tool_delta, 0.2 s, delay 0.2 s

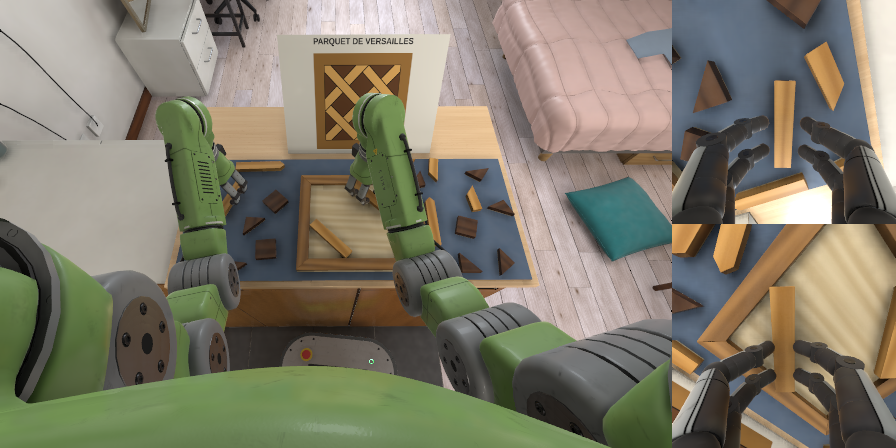R 78 676 418, 0 100 -1, -70 0 -71, 19, tips 18 -17 146, 18 18 146, -18 18 146, -18 -17 146. L -282 690 422, 0 100 0, -92 0 38, 34, tips 18 25 147, 18 -25 147, -18 -25 147, -18 25 147. Base. Head 5 64. Camera 741, 0 90 43, 100 0 0

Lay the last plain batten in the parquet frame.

R500499508500500500485t500510496i500486495m500486495r500513495 L499499511500500500501t500500500i500500500m500500500r500500500 B500500500
